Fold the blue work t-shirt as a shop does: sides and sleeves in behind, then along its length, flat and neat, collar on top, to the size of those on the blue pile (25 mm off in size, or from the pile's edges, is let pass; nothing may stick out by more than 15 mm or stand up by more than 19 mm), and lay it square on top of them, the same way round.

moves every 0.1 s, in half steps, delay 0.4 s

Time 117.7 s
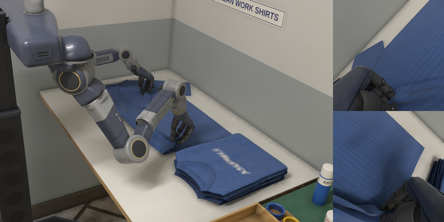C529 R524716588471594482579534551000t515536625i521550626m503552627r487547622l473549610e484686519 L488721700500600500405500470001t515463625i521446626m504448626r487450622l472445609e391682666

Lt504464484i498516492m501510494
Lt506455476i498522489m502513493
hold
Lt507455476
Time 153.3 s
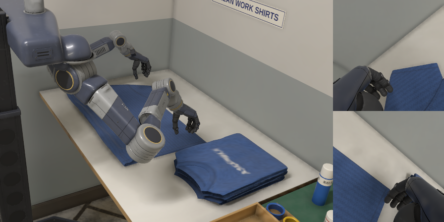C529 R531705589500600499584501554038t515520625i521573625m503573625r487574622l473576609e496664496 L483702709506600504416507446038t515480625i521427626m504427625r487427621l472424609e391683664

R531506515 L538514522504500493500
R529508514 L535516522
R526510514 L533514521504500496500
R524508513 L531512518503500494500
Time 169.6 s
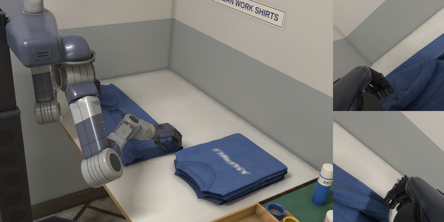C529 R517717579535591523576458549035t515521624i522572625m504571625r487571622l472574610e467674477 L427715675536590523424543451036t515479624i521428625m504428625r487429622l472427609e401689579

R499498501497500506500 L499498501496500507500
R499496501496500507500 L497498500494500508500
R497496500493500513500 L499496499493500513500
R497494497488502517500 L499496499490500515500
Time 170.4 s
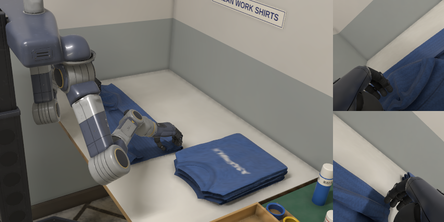C529 R517717579527595518580467551037t515521624i521573626m504573625r488573622l472575609e472671478 L427715674527595518420533449036t515479624i521427625m504427625r487427622l473425609e399690581

R497496500490500518500 L497496500490500518500
R497494500491500517500 L499496499490500515500
R497496500491500514500 L497498500493500513500
R497496500493500510500 L497498500493500510500
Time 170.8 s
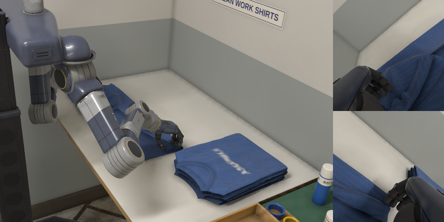C529 R516716579513599508583484553037t515521624i521573626m504573625r488573622l472575609e482667481 L426714674513599509417516447036t515479624i521427625m504427625r487427622l473425609e394694586

R499490499497500506500 L497492500496500507500
R499482499 L499482501
R500474497e511482500 L501476504
R503470497 L504472507
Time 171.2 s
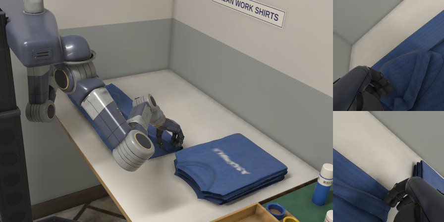C529 R515716579502600501584498554037t515521624i521573626m504573625r488573622l472575609e488662484 L425714674502600502416503446036t515479624i521427625m504427625r487427622l473425609e389697594

R506470497 L505472511
R510472496 L505474517
R516474493 L506476521
R520476492 L506480524
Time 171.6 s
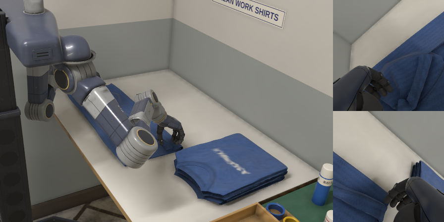C529 R516712578500600500584500554037t515521624i521573626m504573625r488573622l472575609e490660484 L425710674500600501416500446036t515479624i521427625m504427625r487427622l473425609e386699599

R523480492 L505484526
R521484494 L505486523499500499500
R514490495 L502490514
hold
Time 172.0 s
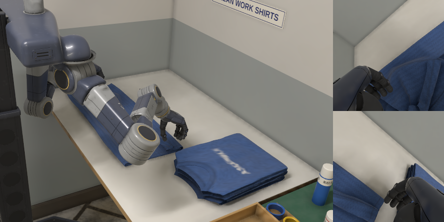C529 R519706577500600500584500554037t515521624i521573626m504573625r488573622l472575609e492656483 L427704678500600501416500446036t515479624i521427625m504427625r487427622l473425609e382701610

hold
L499500499
hold
R497500500
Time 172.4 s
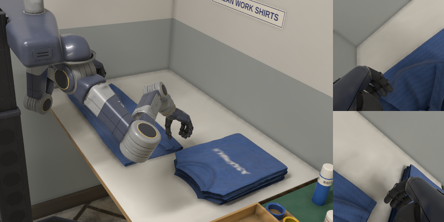C529 R523703576500600500584500554037t515521624i521573626m504573625r488573622l472575609e493653482 L428702682500600500416500446036t515479624i521427625m504427625r487427622l473425609e379701619

hold
R497502500
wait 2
R491498505497500503500 L507500490499494501500
R486498511496500504500 L515500481496486504500
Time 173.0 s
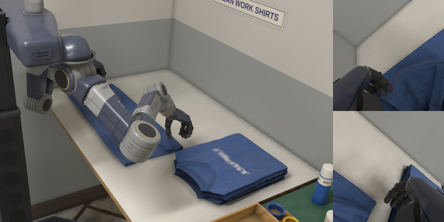C529 R523703576500600500584500554037t515521624i521573626m504573625r488573622l472575609e493653482 L428702682500600500416500446036t515479624i521427625m504427625r487427622l473425609e379701619

R484500512496500507500 L522500474494482505500
R481500512496500507500 L522500471493480507500
R480500514496500507500e519492520 L524502470491476508500
R478502515494500508500 L524504470490474507500
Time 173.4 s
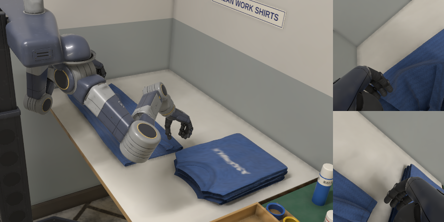C529 R522704576499600500584501554037t515521624i521573626m504573625r488573622l472575609e493654483 L429702682500600499417499444036t515479624i521427625m504427625r487427622l473425609e379701619

R483504514493500510500 L521504470490474507500
R484504512494500511500 L518506472491472508500e496496534
R487506510494500511500 L515508475490472510500
R488506508495500510500 L512510478488472508500
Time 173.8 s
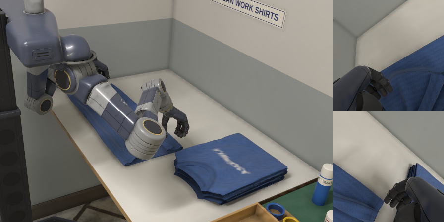C529 R518704579494600496584507554037t515521624i521573626m504573625r488573622l472575609e497653487 L434702675495600494427492432036t515479624i521427625m504427625r487427622l473425609e379701620

R491508505496500507500 L510510482490472507500
R494512503496500504500 L506514486491474508500
R496516501 L502518487493480507500
R496520501 L499524490496486504500
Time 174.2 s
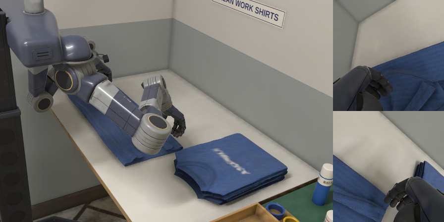C529 R515705582486599491583516553037t515521624i521573626m504573625r488573622l472575609e500652493 L438704669491598485443482420036t515479624i521427625m504427625r487427622l473425609e378700626

R496522501 L497534491
R497518500 L496542493497498500500
R499510499 L496528496
L499508499
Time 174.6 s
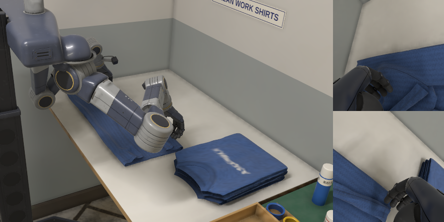C529 R514708582483598488582521553037t515521624i521573626m504573625r488573622l472575609e501653495 L440707665489597476461474412036t515479624i521427625m504427625r487427622l473425609e380700630

hold
hold
hold
hold
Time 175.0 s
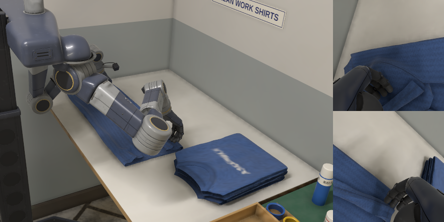C529 R513712583483598488582521553037t515521624i521573626m504573625r488573622l472575609e500655495 L440714664489596474464472411036t515479624i521427625m504427625r487427622l473425609e379701622

hold
R500496500
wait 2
R497500500
hold
R496500498
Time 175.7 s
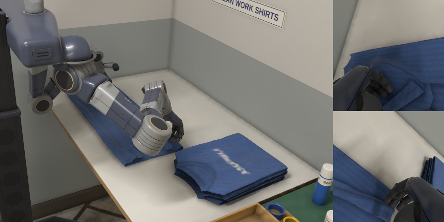C529 R514712583483598489582521553037t515521624i521573626m504573625r488573622l472575609e500655495 L440714664489596474464472411036t515479624i521427625m504427625r487427622l473425609e379701622

R496502498 L496500496
R494504497 L495500491
R493504496 L495500489
R493504496 L496500487
R493506496 L496500487
R490506495 L495498486
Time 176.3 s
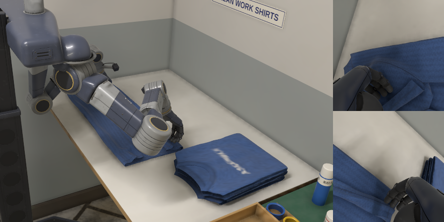C529 R513712583483598488582521553037t515521624i521573626m504573625r488573622l472575609e500655495 L440714663489596474464472411036t515479624i521427625m504427625r487427622l473425609e379701621

R490506495 L493496484
R490506495 L493496484
R489506494 L493494484
R489506494e497498494 L493494484
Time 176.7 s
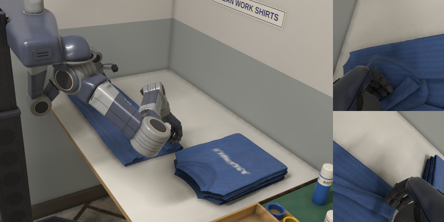C529 R512714582483598489582521553037t515521624i521573626m504573625r488573622l472575609e499656494 L439714661489596474464472411036t515479624i521427625m504427625r487427622l473425609e379701618

R489506494 L493492484
R489506494 L493492484
R487506493 L495496483
R487504493 L495498483
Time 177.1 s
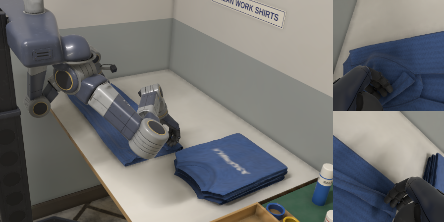C529 R510715580483598489582521553037t515521624i521573626m504573625r488573622l472575609e498657493 L438713657490596474464472411036t515479624i521427625m504427625r487427622l473425609e379701615

R487502493 L493498484
R487502493 L493500484
R487504493 L493502484
R487502493 L493502484
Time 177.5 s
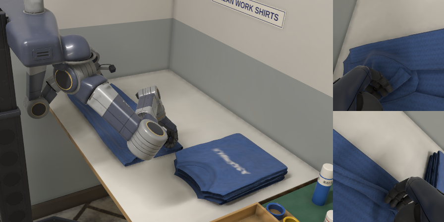C529 R508717579483598489582521553037t515521624i521573626m504573625r488573622l472575609e497658492 L437712654489596474464472411036t515479624i521427625m504427625r487427622l473425609e379700611

R489502494 L493500484
R489502494 L493500484
R487500495 L495502486
R489500494 L496502487
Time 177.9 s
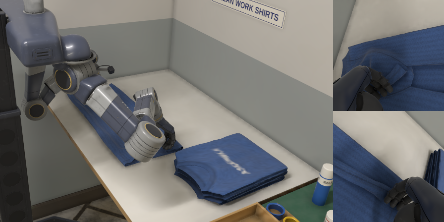C529 R506718577483598489582521553037t515521624i521573626m504573625r488573622l472575609e496658490 L436712650489596474463472411036t515479624i521427625m504427625r487427622l473425609e378700606

R490500495 L495502489
R492500497 L495502489
R493500496 L495502491
R493498496 L495502494
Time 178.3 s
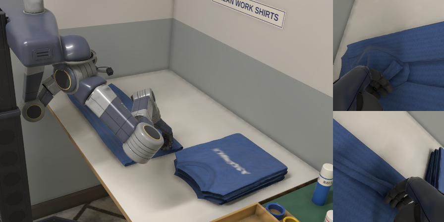C529 R504718576483598489582521553037t515521624i521573626m504573625r488573622l472575609e495659489 L436713647489596474463472411036t515479624i521427625m504427625r487427622l473425609e378699601

hold
hold
hold
R497492500 L500482500
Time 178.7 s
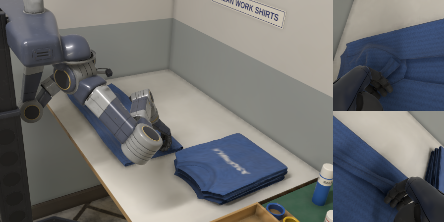C529 R502718575483598489582521553037t515521624i521573626m504573625r488573622l472575609e494659488 L435713645489596474464472411036t515479624i521427625m504427625r487427622l473425609e377698598

R496482498 L500466500
R497476500 L497462500501500499500
R497474500e509486497 L496468501501502499500
R496474498e509484497 L496478504503508497500
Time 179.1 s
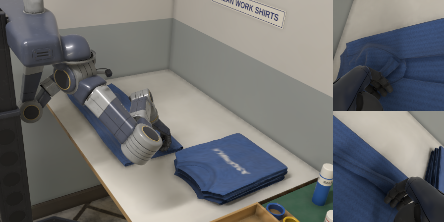C529 R502718575483598489582521553037t515521624i521573626m504573625r488573622l472575609e493659488 L435713645489596474464472411036t515479624i521427625m504427625r487427622l473425609e377698597

R499476499501500499500e504488496 L494484511506514497500
R500476497504500496500 L491488522507518496500
R502478493506500492500 L489490535509518495500
R506478492506500489500 L487492545509516495500
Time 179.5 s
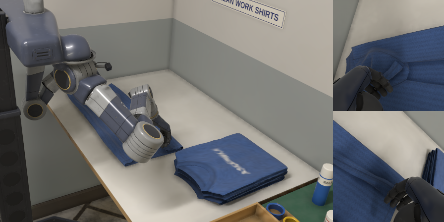C529 R502713575483598489582521553037t515521624i521573626m504573625r488573622l472575609e495657488 L435706645490596476462474411036t515479624i521427625m504427625r487427622l473425609e378700608

R509480489506500489500 L484494553509516495500
R510482488506500489500 L481494562509516495500
R513486485506500489500 L481496567507516493500
R515488486506500492500 L480498569506516495500
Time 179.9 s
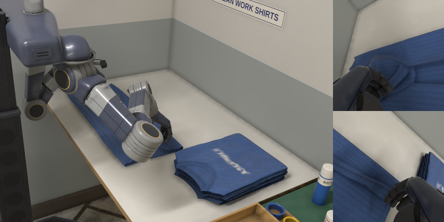C529 R502708574487599492583515554037t515521624i521573626m504573625r488573622l472575609e494655485 L433703651490598482450480416036t515479624i521427625m504427625r487427622l473425609e378700606

R515490486506500492500 L480498569507514496500
R514492489504500493500 L481498565507510496500
R513494490503500494500 L484498553506508497500
R507498493502500496500 L491498531
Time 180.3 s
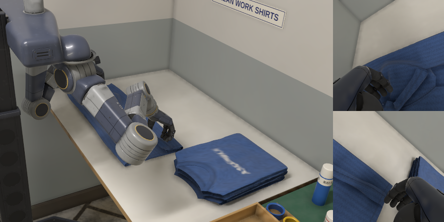C529 R506705571495600497584506554037t515521624i521573626m504573625r488573622l472575609e490654480 L430702665493599489439487422036t515479624i521427625m504427625r487427622l473425609e380700608

L495498510501502499500
hold
hold
R497498500
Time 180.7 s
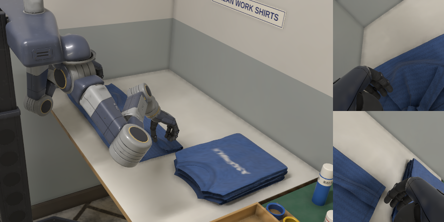C529 R510703569500600500584501554037t515521624i521573626m504573625r488573622l472575609e487653476 L426702678494600493433491426036t515479624i521427625m504427625r487427622l473425609e380701616

hold
R500498506 L507500493499498501500
R505500517498500504500 L522502482497494503500
R509502527496500507500 L533502474496490501500
R510504534496500507500e543496542 L541502470494488503500e492500529
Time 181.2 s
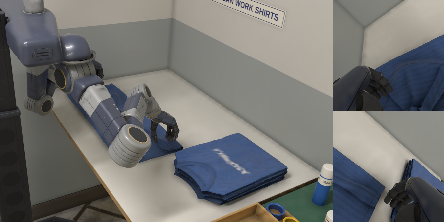C529 R510703569500600500584500554037t515521624i521573626m504573625r488573622l472575609e486653475 L426702678494600494433491426036t515479624i521427625m504427625r487427622l473425609e380701617

R510506534494500508500 L543504467493486504500
R510508534494500508500 L543506467493484504500
R510510534495500510500 L542508466491484505500
R509514530494500511500 L536510469491482505500
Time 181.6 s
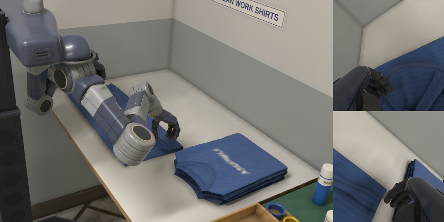C529 R511704572497600498584503554037t515521624i521573626m504573625r488573622l472575609e490653480 L431702675493599492436489424036t515479624i521427625m504427625r487427622l473425609e380701618

R506516524493500510500 L532510473491482505500
R504518519493500510500 L526512478491482505500
R502520511496500507500 L519516485493482504500
R500522506498500504500 L512518489493484504500
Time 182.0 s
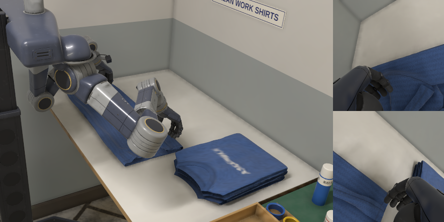C529 R513706580490599494583511554037t515521624i521573626m504573625r488573622l472575609e498653489 L441704668491598485446482418036t515479624i521427625m504427625r487427622l473425609e379700628

R497524503 L506520492494488503500
R499526501 L500528494
R497526500 L496534496
R497524500e497506503 L497534497
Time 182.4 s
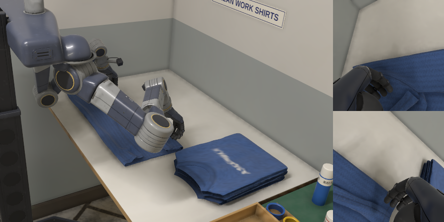C529 R514710584483598489582520553037t515521624i521573626m504573625r488573622l472575609e502654496 L447707663489597478459475412036t515479624i521427625m504427625r487427622l473425609e382699634

R497518500 L497526497
hold
hold
hold
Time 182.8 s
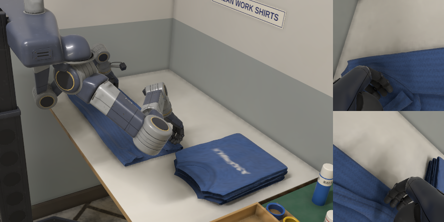C529 R514716585482598489582521553037t515521624i521573626m504573625r488573622l472575609e500657497 L448713662489596475464472411036t515479624i521427625m504427625r487427622l473425609e382700630

R496500498 L497500497
R493500496 L496500493
R490498493 L496500490
R489498494 L495500489
R487500493 L495500489
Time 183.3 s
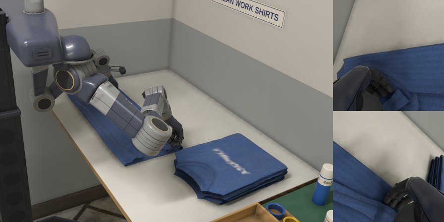C529 R514718585482598489582521553037t515521624i521573626m504573625r488573622l472575609e500657497 L448716661489596475464473411036t515479624i521427625m504427625r487427622l473425609e381700626

R487500493 L495500489
R486498494 L495498486
R485498492 L495498483
R485498490 L493496484
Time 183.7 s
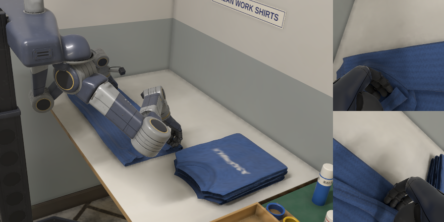C529 R512718584482598489582521553037t515521624i521573626m504573625r488573622l472575609e499658496 L447716659489596475464473411036t515479624i521427625m504427625r487427622l473425609e380700624

R485496490 L493496484
R483494491 L493494484
R485494492 L493492484
R483496491 L493494484
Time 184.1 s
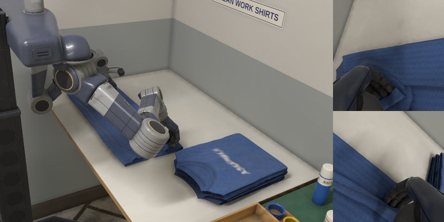C529 R510718582482598489582521553037t515521624i521573626m504573625r488573622l472575609e498658494 L446716656489596475464473411036t515479624i521427625m504427625r487427622l473425609e380700622

R483498491 L493496484
R483498491e499496493 L493496484
R485496490 L493498484
R483496491 L495500483
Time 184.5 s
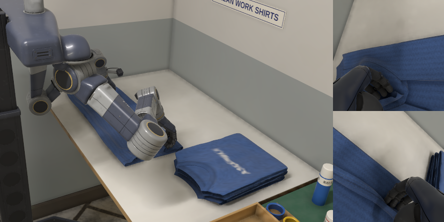C529 R507717580482598489582521553037t515521624i521573626m504573625r488573622l472575609e497658492 L445715653489596475464473411036t515479624i521427625m504427625r487427622l473425609e379701619

R483498491 L495500483
R485500492 L495500486
R486500491 L495502486
R487500493 L495502486
